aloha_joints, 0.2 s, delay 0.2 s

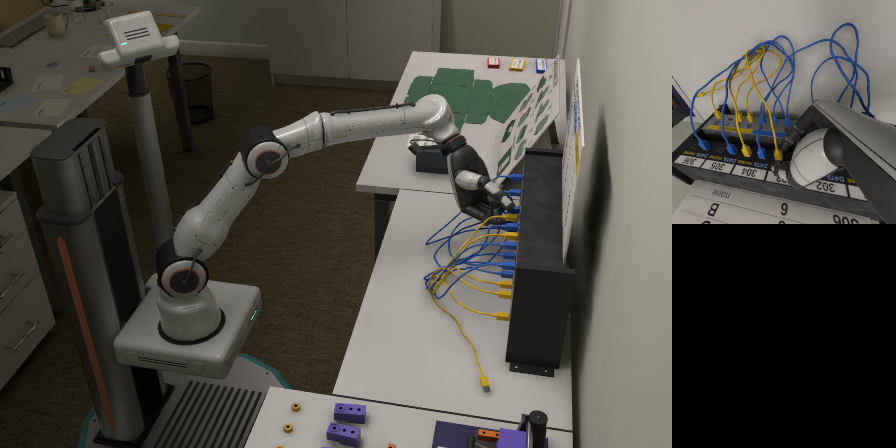R joints -29 33 59 -70 81 -124, 808 153 195, 79 -60 -5, 0 9 -100, 8, tips 21 45 177, 22 88 178, 9 61 105, -14 57 93, -29 55 84. Torso joints 237. Base. Camera 818 -1356 1144, -22 81 -55, 97 24 -3
[-0.510, 0.580, 1.022, -1.227, 1.413, -2.165, 0.06, 0.021, 0.045, 0.177, 0.022, 0.088, 0.178, 0.009, 0.061, 0.105, -0.014, 0.057, 0.093, -0.029, 0.055, 0.084, 0.237, 0.000, 0.000, 0.000]

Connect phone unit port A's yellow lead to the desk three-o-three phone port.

[-0.527, 0.610, 1.003, -1.312, 1.495, -2.155, 0.03, 0.021, 0.051, 0.177, 0.022, 0.085, 0.178, 0.009, 0.062, 0.107, -0.014, 0.057, 0.094, -0.031, 0.056, 0.087, 0.236, 0.000, 0.000, 0.000]
